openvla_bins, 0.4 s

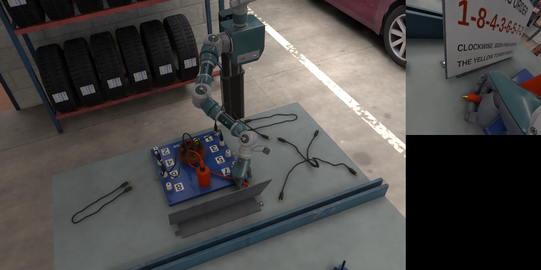R 198 232 1636, 23 78 59, -59 59 -55, 14, tips 18 27 107, 17 67 108, 6 44 74, -10 40 66, -21 39 60. Base. Camera 1283, -9 -73 -68

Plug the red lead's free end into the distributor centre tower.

129 130 130 128 128 128 21 128 132 127 128 123 128 128 128 128 128 128 128 128 128 128 128 128 128
